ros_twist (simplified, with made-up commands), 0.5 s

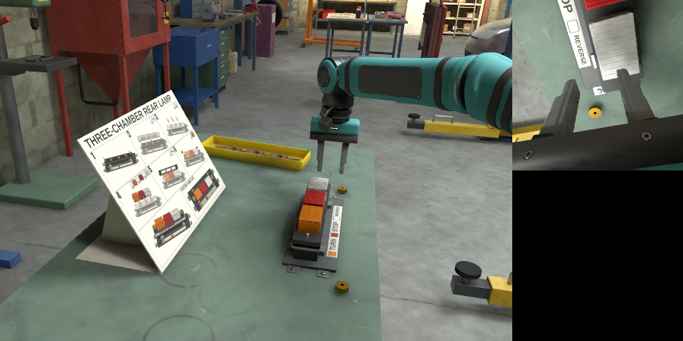R 224 -599 121, 0 1 -100, 92 -39 0, 42. Camera 604 386 546, -18 -90 -39, -98 18 3

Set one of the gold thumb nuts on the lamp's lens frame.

twist: {linear: {x: -0.109, y: -0.137, z: -0.100}, angular: {x: 0.00, y: 0.00, z: 0.00}}
gripper: {position: 0.042}
